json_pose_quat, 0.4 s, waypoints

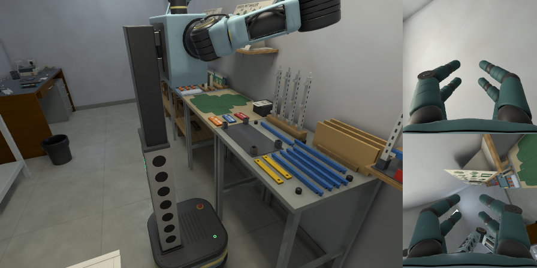R 505 43 1360, 30 95 -8, -44 7 -90, 32, tips 19 -24 131, 19 24 131, -19 24 131, -19 -24 131. L 462 19 1563, 75 -64 15, 35 19 -92, 32, tips 19 24 131, 19 -24 131, -19 -24 131, -19 24 131. Base. Camera -193 -855 1350, 31 83 -47, 93 -36 -3
{"right": {"position": [0.505, 0.043, 1.360], "rotation": [0.678, -0.681, 0.273, 0.049], "gripper": 0.032, "thumb": [0.019, -0.024, 0.131], "index": [0.019, 0.024, 0.131], "middle": [-0.019, 0.024, 0.131], "ring": [-0.019, -0.024, 0.131]}, "left": {"position": [0.462, 0.019, 1.563], "rotation": [0.443, -0.157, 0.632, -0.616], "gripper": 0.032, "thumb": [0.019, 0.024, 0.131], "index": [0.019, -0.024, 0.131], "middle": [-0.019, -0.024, 0.131], "ring": [-0.019, 0.024, 0.131]}, "base": [0.000, 0.000, 0.000]}

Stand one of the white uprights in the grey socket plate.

{"right": {"position": [0.528, 0.068, 1.287], "rotation": [0.536, -0.840, 0.078, -0.022], "gripper": 0.031, "index": [0.019, 0.023, 0.130], "middle": [-0.019, 0.023, 0.130], "ring": [-0.019, -0.023, 0.130]}, "left": {"position": [0.422, -0.006, 1.580], "rotation": [0.527, 0.137, 0.606, -0.580], "gripper": 0.031, "thumb": [0.019, 0.024, 0.130]}}
